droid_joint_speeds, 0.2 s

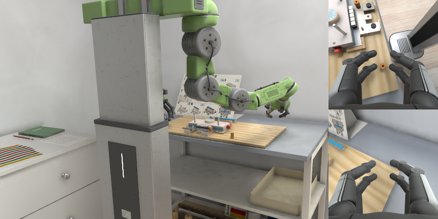R joints 26 -1 57 44 67 -85 55, 663 -306 99, 66 39 -64, 50 -86 0, 31, tips 18 -24 146, 18 23 147, -18 23 146, -18 -23 146. L joints 22 -33 96 31 94 -151 34, 400 198 78, -14 -57 -81, -97 26 -1, 29, tips 18 23 147, 18 -23 147, -18 -22 147, -18 22 147. Torso joints 692. Base. Camera -973 -782 485, 79 58 -21, 58 -81 -5

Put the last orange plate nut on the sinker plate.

[0.00, 0.00, 0.00, 0.00, 0.00, 0.00, 0.00, 0.75, 0.000, 0.000, 0.000, 0.000, 0.000, 0.000, 0.000, 0.000, 0.000, 0.000, 0.000, 0.000, -0.01, 0.02, -0.11, 0.07, -0.06, 0.07, -0.06, 0.77, 0.000, 0.000, 0.000, 0.000, 0.000, 0.000, 0.000, 0.000, 0.000, 0.000, 0.000, 0.000, 0.000, 0.000, 0.000, 0.00]
